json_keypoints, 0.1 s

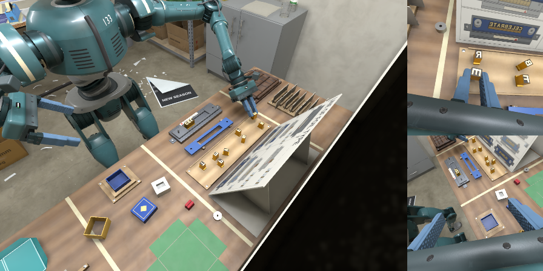R 364 -221 1139, 24 70 -67, 94 -33 0, 110. L 549 356 902, 70 -11 -70, -15 -99 0, 17. Base. Camera 855 -267 1534, -44 47 -76, 73 69 0
{"right": {"points": [335.3, -304.9, 1220.3, 302.8, -199.8, 1139.5, 425.6, -242.6, 1139.2]}, "left": {"points": [465.0, 369.0, 986.0, 546.8, 337.8, 901.8, 552.2, 374.4, 901.6]}, "base": [0.0, 0.0, 0.000]}

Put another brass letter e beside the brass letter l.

{"right": {"points": [335.1, -305.0, 1220.3, 302.7, -199.9, 1139.5, 425.5, -242.6, 1139.2]}, "left": {"points": [457.1, 364.2, 1011.8, 537.3, 333.7, 927.4, 542.2, 353.1, 927.3]}, "base": [-0.2, 0.0, 0.000]}
